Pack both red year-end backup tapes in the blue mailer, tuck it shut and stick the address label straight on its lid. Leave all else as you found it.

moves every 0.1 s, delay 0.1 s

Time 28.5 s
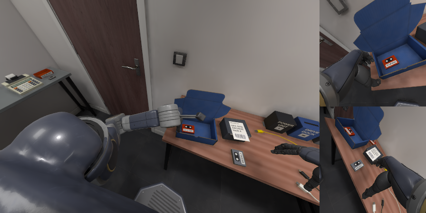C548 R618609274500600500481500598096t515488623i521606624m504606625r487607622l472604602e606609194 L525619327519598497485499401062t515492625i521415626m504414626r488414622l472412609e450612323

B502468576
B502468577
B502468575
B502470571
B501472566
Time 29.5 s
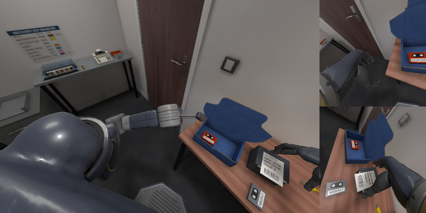C548 R617609274500600500481500598096t515488623i521606624m504606625r487607622l472604602e606609195 L525619327519598497485500401062t515492625i521415626m504414626r488414622l472412609e449612322

B500496509
hold
hold
hold
hold
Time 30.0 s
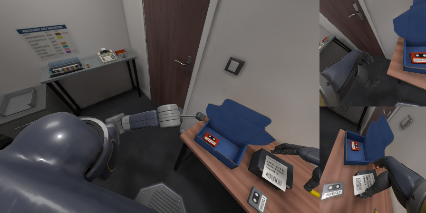C548 R618609274500600500481500598096t515488623i521606624m504606625r487607622l472604602e608609196 L525619327519598497485499401062t515492625i521415626m504414626r488414622l472412609e449612320

hold
R508498499i500498500r500496500l500497502
R518496499t500510503i500495502m500497501
R532494499t500503501i500497501m500497500l500498501
R542493501t500508502i500494502m500497500r500499500
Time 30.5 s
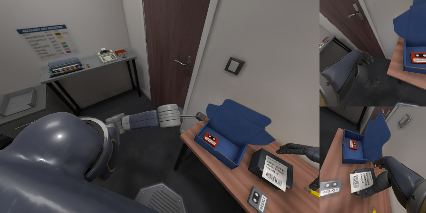C548 R623608274500600500480500598096t515492624i521602625m504605626r488603622l472602604e609607196 L525619327519598497485500401062t515492625i521415626m504414626r488414622l472412609e449612321

R542498511501495499500t500518503i500489502m500494500
R533505523502489498500t500498500i500501500m500499500
R517511533502484497500
R501515538502482496500e509490527
R491518539502482496500
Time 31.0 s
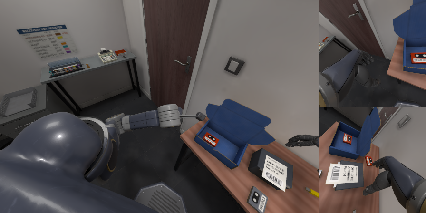C548 R640610286502600502463499593092t515494625i521601626m504602626r488602622l472600605e616599205 L525619327519598497485500401062t515492625i521415626m504414626r488414622l472412609e448612321

R488519539502482497500
R486518539502482497500
R486519539502482497500
R486519539503482497500
R486519539503482497500
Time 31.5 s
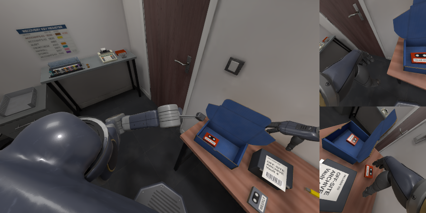C548 R634621308505600507433499574094t515492624i521601626m504602626r488602622l472600605e618596222 L525619327519598497485500401062t515492625i521415626m504414626r488414622l472412609e449612320

R486521537502482496500
R487524534502484497500
R492522520502490498500
R497518506
R499510500
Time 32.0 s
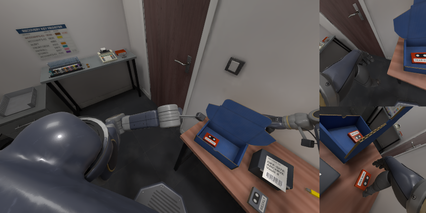C548 R629634324507599512416500553094t515492624i521601626m504602626r488602622l472600605e614592240 L525620326519598497485499401062t515492625i521415626m504414626r488414622l472412609e449612320

R500502498500500500500
hold
hold
hold
hold
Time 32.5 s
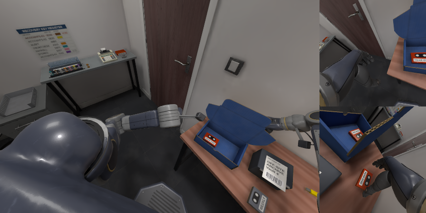C548 R629635324507599512415500553094t515492624i521601626m504602626r488602622l472600605e614593241 L525619327519598497485499401062t515492625i521415626m504414626r488414622l472412609e449612320

R499506500
R500513501
R500519502
R500522501e497502503
R500519500
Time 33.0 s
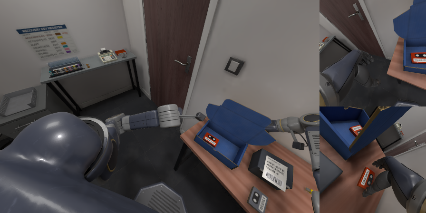C548 R629642325507599512416500553094t515492624i521601626m504602626r488602622l472600605e613594242 L525619327519598497485499401062t515492625i521415626m504414626r488414622l472412609e449612320

R500514499
R499507499
hold
hold
Rt500503500i500499500m500497500r500496500l500496502
Rt500511500i500491500m500489500r500488500l500489504
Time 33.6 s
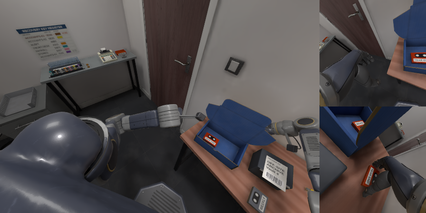C548 R629647325507599512416500554094t515492624i521601626m504602626r488602622l472599605e612595243 L525619327519598497485500401062t515492625i521415626m504414626r488414622l472412609e449612320

Rm500489500r500488500l500489504
Ri500494499m500489500r500488500l500491502
Rt500506499i500493499r500495500
Rt499500500i500503500m500500499r500501500l500502500
Rt500509501i500501500m500501500r500500499
